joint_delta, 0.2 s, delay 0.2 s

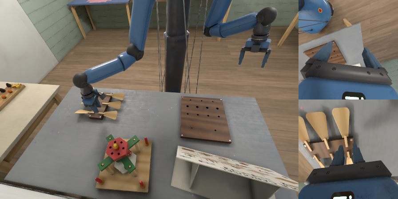R joints 63 14 80 -1 -93 45, 280 -613 79, -1 -2 -100, 95 -30 0, 28. L joints 17 -20 143 0 -112 -66, 309 287 233, 19 6 -98, 73 66 18, 94. Torso joints 818. Base. Camera 845 -347 721, -65 6 -76, 19 98 -8

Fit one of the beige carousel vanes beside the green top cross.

R515504453498543515500 B500500500
